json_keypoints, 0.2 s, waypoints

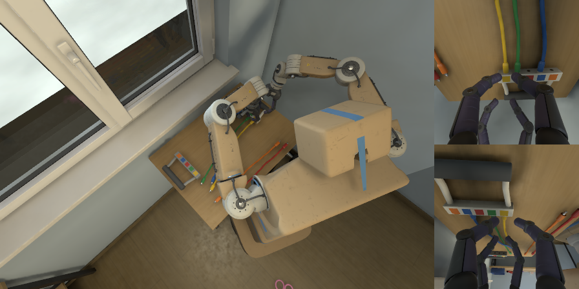R 459 -59 87, -15 36 -92, -92 -40 -1, 26, tips 0 -22 146, 0 21 147. L 436 17 87, 6 -13 -99, 92 40 0, 16, tips 0 17 146, 0 -16 147. Base. Camera -46 362 1061, 38 -12 -92, -35 -94 -2
{"right": {"points": [477.4, -102.9, 196.8, 480.3, -50.1, 86.7, 438.0, -68.7, 86.3], "thumb": [0.0, -21.5, 146.2], "index": [0.0, 21.3, 146.7]}, "left": {"points": [428.6, 33.1, 205.5, 452.4, 24.5, 86.8, 419.3, 10.1, 86.8], "thumb": [0.0, 16.5, 146.3], "index": [0.0, -16.1, 146.8]}, "base": [0.0, 0.0, 0.000]}

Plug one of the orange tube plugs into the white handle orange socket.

{"right": {"points": [479.7, -99.3, 195.8, 483.0, -46.7, 85.5, 440.3, -65.4, 85.2], "thumb": [0.0, -22.0, 146.1], "index": [0.0, 21.6, 146.6]}, "left": {"points": [431.4, 37.6, 203.9, 454.9, 28.6, 85.2, 421.8, 14.1, 85.2], "thumb": [0.0, 17.0, 146.4], "index": [0.0, -16.4, 147.1]}, "base": [10.8, 20.0, -0.036]}
